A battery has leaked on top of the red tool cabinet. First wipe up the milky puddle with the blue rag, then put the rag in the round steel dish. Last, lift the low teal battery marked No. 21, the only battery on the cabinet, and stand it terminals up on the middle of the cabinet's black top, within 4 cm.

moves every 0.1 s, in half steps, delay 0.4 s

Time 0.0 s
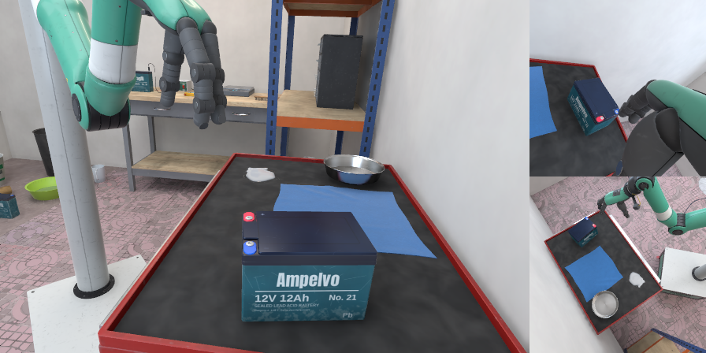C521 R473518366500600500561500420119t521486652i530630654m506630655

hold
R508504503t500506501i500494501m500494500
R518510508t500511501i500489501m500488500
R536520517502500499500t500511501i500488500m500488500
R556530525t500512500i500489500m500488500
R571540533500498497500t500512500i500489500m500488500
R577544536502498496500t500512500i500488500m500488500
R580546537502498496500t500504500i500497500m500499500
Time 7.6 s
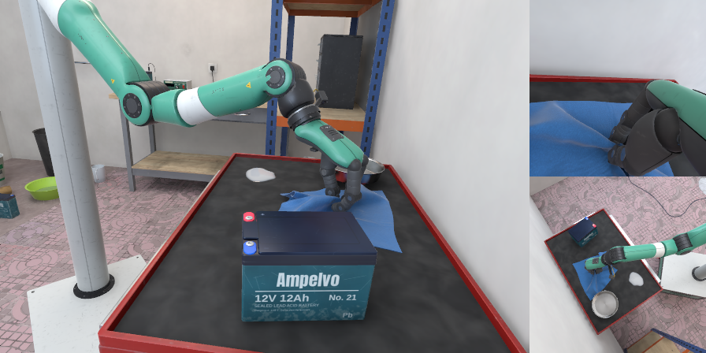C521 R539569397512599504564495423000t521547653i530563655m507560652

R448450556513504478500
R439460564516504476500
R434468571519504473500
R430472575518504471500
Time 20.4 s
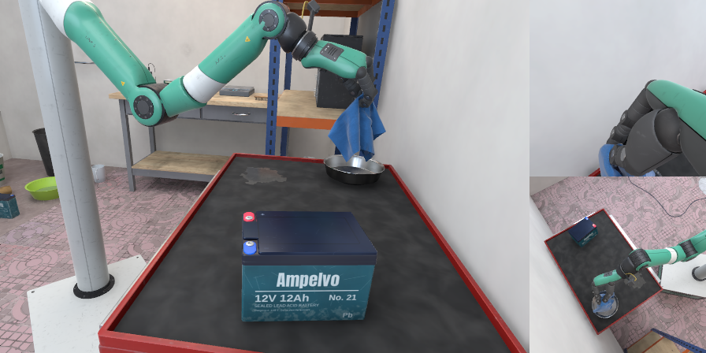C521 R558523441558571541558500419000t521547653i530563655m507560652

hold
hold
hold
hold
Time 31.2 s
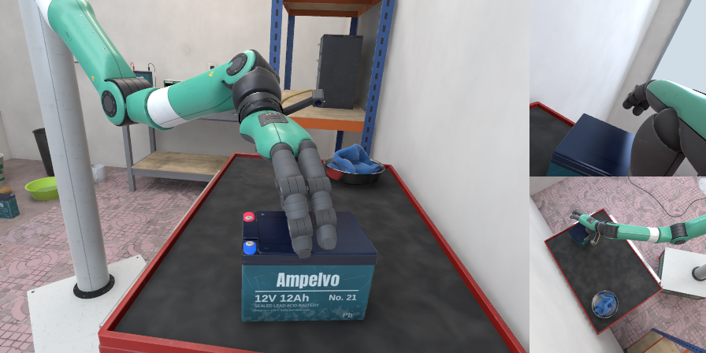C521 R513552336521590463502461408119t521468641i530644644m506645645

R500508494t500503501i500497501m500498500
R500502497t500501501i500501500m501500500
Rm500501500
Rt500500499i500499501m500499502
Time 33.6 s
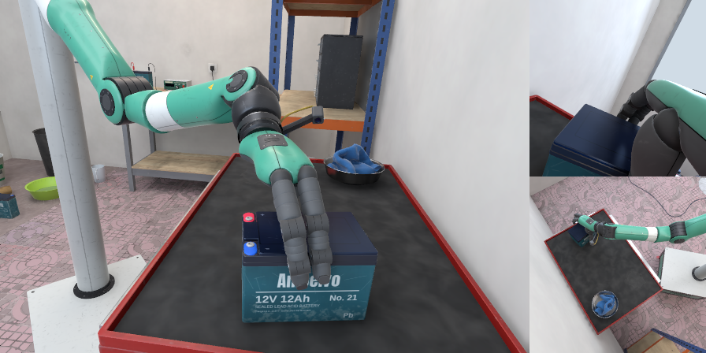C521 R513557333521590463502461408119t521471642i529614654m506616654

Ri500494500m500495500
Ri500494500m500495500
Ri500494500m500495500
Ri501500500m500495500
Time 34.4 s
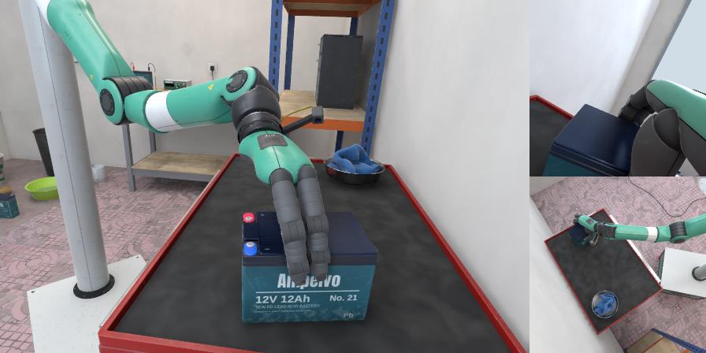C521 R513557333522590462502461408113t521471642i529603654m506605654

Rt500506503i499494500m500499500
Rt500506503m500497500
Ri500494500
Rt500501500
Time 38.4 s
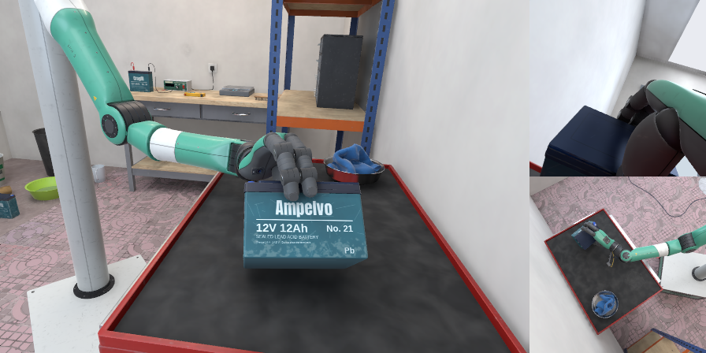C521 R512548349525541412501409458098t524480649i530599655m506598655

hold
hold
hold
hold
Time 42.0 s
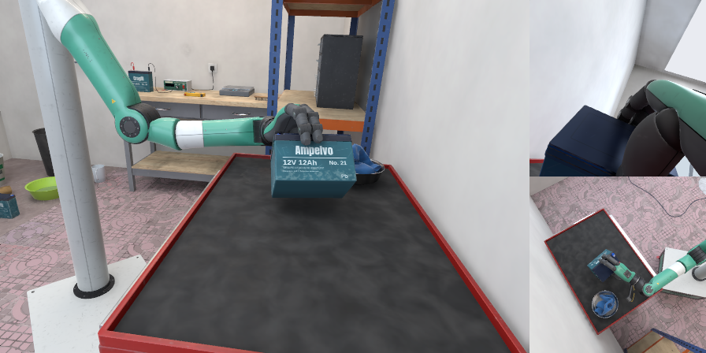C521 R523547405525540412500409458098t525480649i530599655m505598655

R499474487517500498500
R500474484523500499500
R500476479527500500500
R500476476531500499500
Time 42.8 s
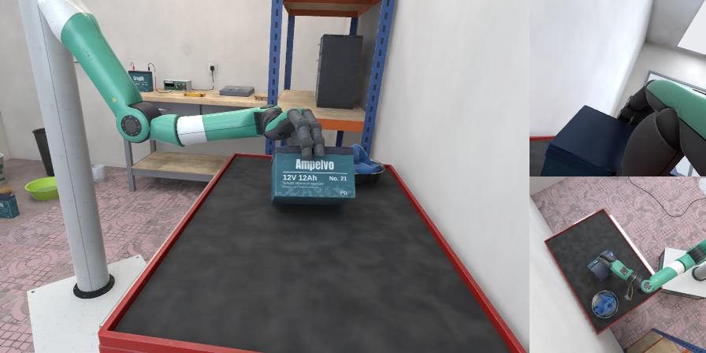C521 R524551400523561425501422437098t524481650i530599655m505599655

R500488476533498501500
R501490480530500501500
R501488486524500500500
R499490490518500500500
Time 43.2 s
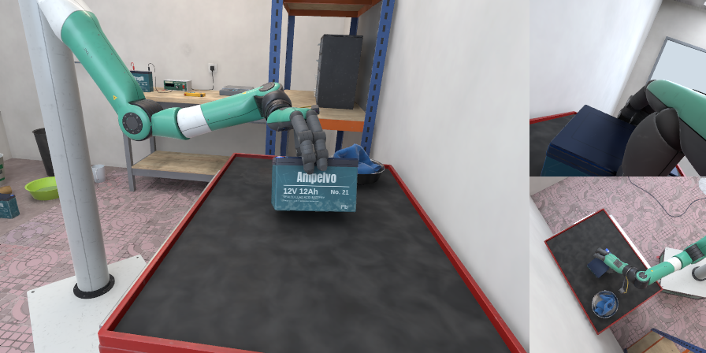C521 R524552395523577441502439421098t524482650i529600655m505600655

R499488496510500499500
R499488498506500500500
hold
R498486504
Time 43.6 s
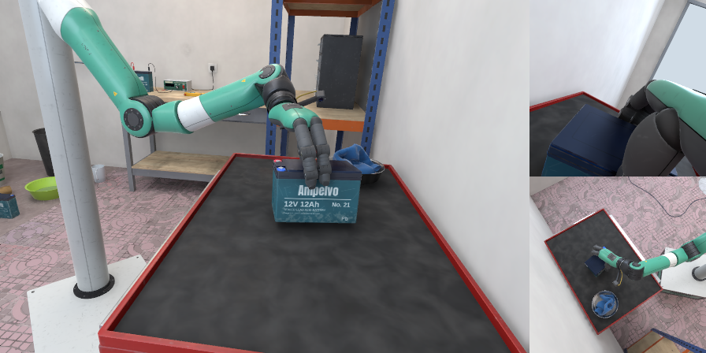C521 R524555390522589460502458409097t524484651i529602655m505601655

hold
hold
R501502504t499512503i500488499m500494499
Rt500499500i500499500m500499500
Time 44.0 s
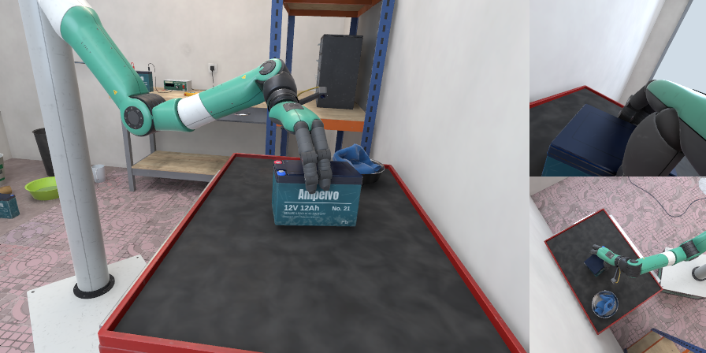C521 R524555389521590463503462408097t524485651i529602655m505602655

R499500508i500501500m500501500
Rt501499500i500501500m500501500
R496506511498500501500i500501500m500501499
Rt500499500m500501500
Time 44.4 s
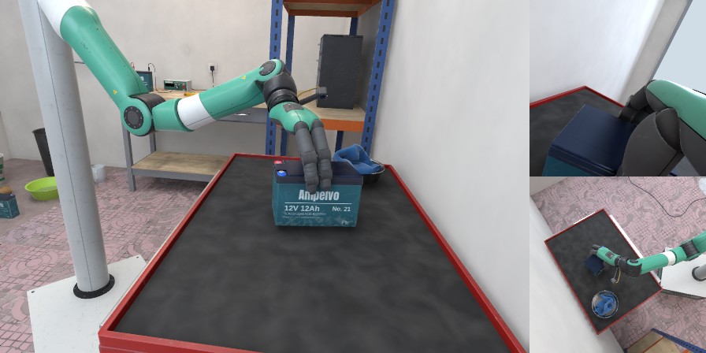C521 R525555389522590463502462408099t524484651i529603655m505603655

R496510511t499497499i500510500m501511499
R496508511t498494496i500518499m501522498
R495502510t498489493i501528494m501527497
R497490505t500487491i501523493m500524494
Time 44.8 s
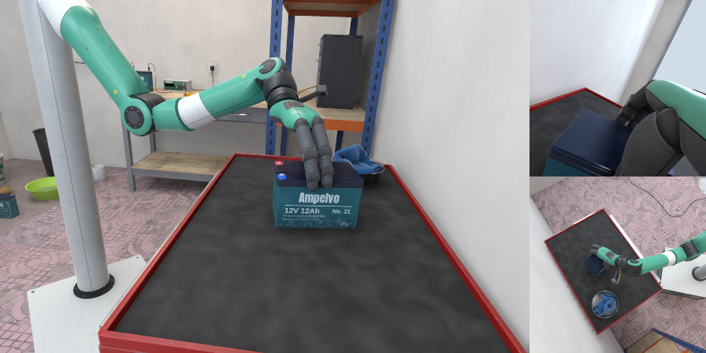C521 R525554390523590463502461408106t524481650i529609655m505607655

R497470508t498487490i500517491m500516492
R495454512500500500500t498488488i500513491m500512491
R487442519497498497500t499494492i500508493m500509493
R477438528493496492500t500499497
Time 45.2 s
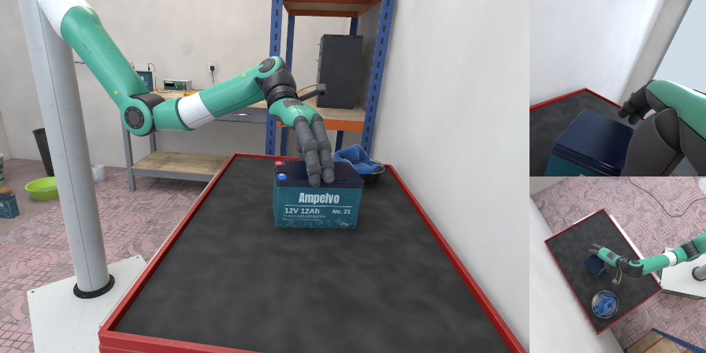C521 R525552391522590462502461408119t522471644i530636650m506635652

R466436540489494488500t501503503i500501499
R459438547487492485500t500502504
R457442545487492485500t500502504
R460448543487492485500t500503503
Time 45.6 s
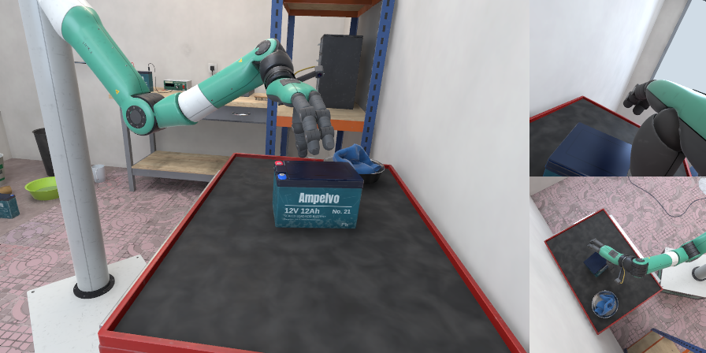C521 R523542395525589461503459409119t521459633i530648642m506647643

R472462532491494489500t500504503
R480476520495496494500
R491488508497498497500
Rt500502501
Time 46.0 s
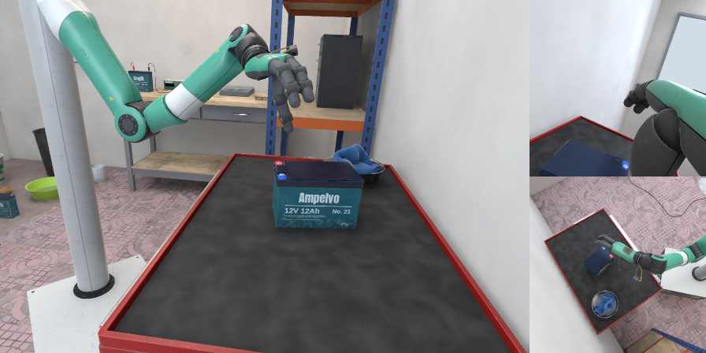C521 R514528404537581455503450413119t521463638i530648641m506649642

hold
hold
hold
hold
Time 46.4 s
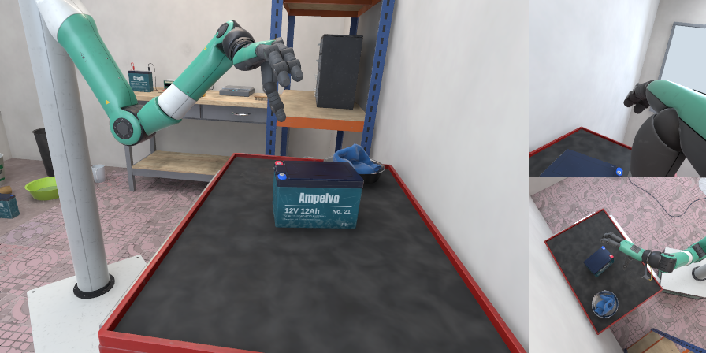C521 R511523408542578453503447415119t522467641i530648641m506649642

R500502500
R500506500
R500508500
R500508500
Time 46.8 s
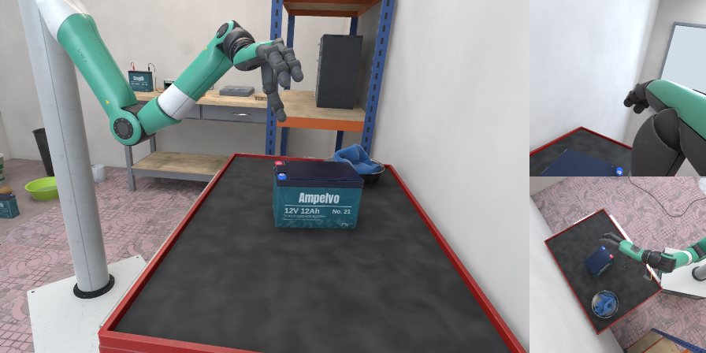C521 R511523408542578453503447415119t522468641i530648641m506649642

R500506500
hold
hold
hold
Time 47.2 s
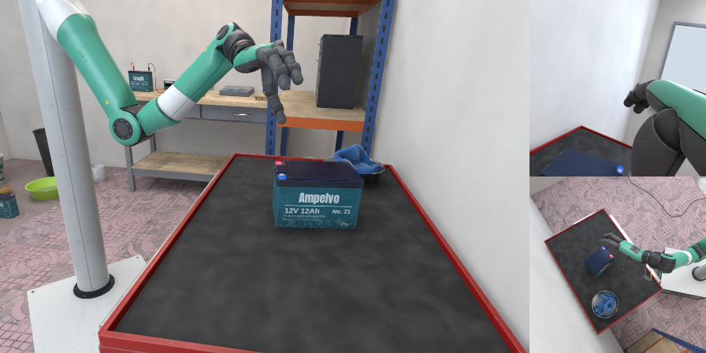C521 R511524408542578453503447415119t522468641i530648641m506649642

hold
hold
hold
hold
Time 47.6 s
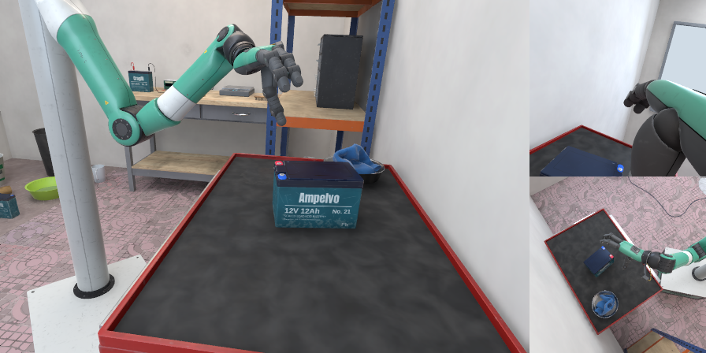C521 R511525408542578453503447415119t522468641i530648641m506649642

hold
hold
hold
hold
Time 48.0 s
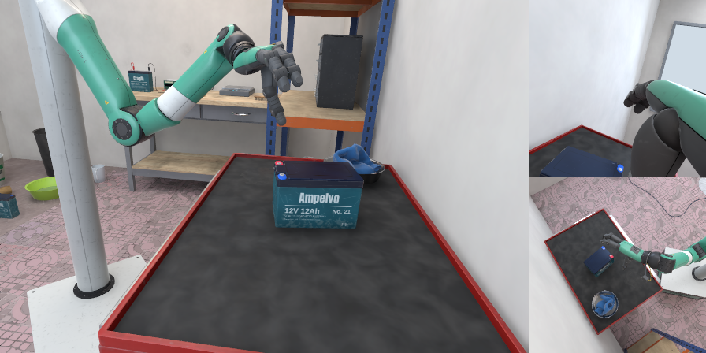C521 R511525408542578453503447415119t522468641i530648641m506649642

hold
hold
hold
hold
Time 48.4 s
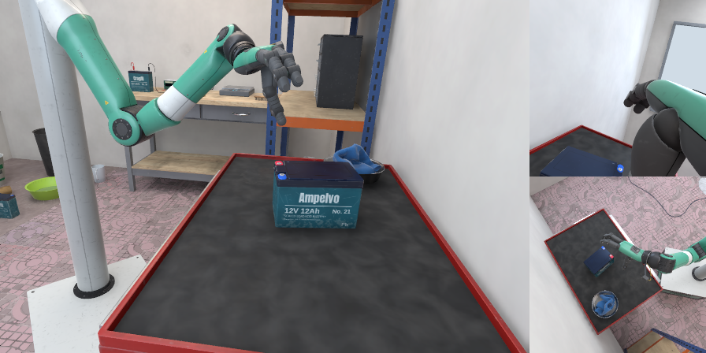C521 R511525408542578453503447415119t522468641i530648641m506649642

hold
hold
hold
hold
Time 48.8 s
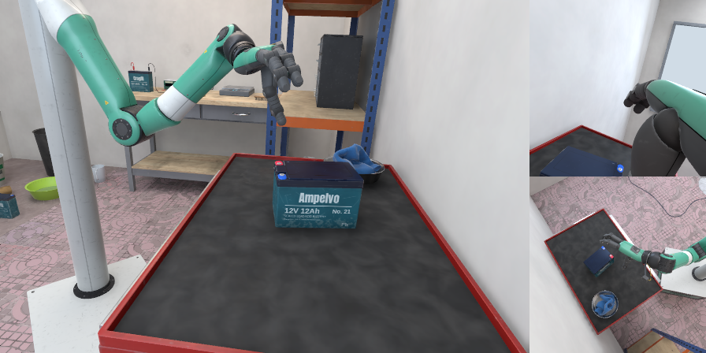C521 R511525408542578453503447415119t522468641i530648641m506649642

done
